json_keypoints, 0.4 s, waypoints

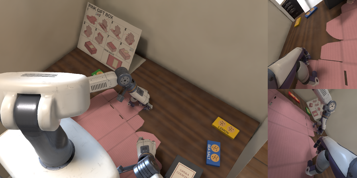R 358 -8 805, 23 2 -97, 64 75 17, 32, tips 17 14 107, 16 78 108, 6 44 74, -10 40 66, -21 39 60. L 541 188 759, -6 11 -99, -47 87 12, 30, tips 16 -16 107, 16 -77 107, 6 -44 74, -10 -40 66, -21 -39 60. Base. Camera -14 -301 1866, 45 42 -79, 67 -74 -1
{"right": {"points": [329.9, -9.9, 922.0, 341.5, -27.1, 801.0, 374.6, 11.9, 809.8], "thumb": [16.7, 14.1, 107.4], "index": [16.1, 78.4, 107.6], "middle": [6.0, 43.6, 74.3], "ring": [-9.8, 40.2, 66.1], "little": [-21.3, 39.3, 59.7]}, "left": {"points": [547.5, 174.5, 878.4, 529.0, 209.3, 762.4, 552.3, 165.9, 756.2], "thumb": [16.1, -15.6, 107.1], "index": [16.1, -76.6, 107.1], "middle": [6.0, -43.6, 74.4], "ring": [-9.6, -40.1, 65.9], "little": [-21.2, -39.4, 59.6]}, "base": [0.0, 0.0, 0.000]}

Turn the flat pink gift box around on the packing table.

{"right": {"points": [341.9, 83.2, 923.4, 348.4, 74.9, 801.2, 372.1, 119.1, 810.1], "thumb": [16.7, 14.5, 107.0], "index": [16.1, 77.9, 107.3], "middle": [6.0, 43.9, 74.2], "ring": [-9.9, 40.4, 66.4], "little": [-21.5, 38.5, 59.7]}, "left": {"points": [547.9, 174.3, 877.6, 529.3, 209.2, 761.5, 552.7, 165.6, 755.4], "thumb": [15.7, -15.6, 106.5], "index": [16.2, -78.0, 107.1], "middle": [6.1, -43.8, 74.2], "ring": [-9.7, -39.8, 66.3], "little": [-21.5, -39.5, 59.4]}, "base": [0.1, -0.8, 0.000]}
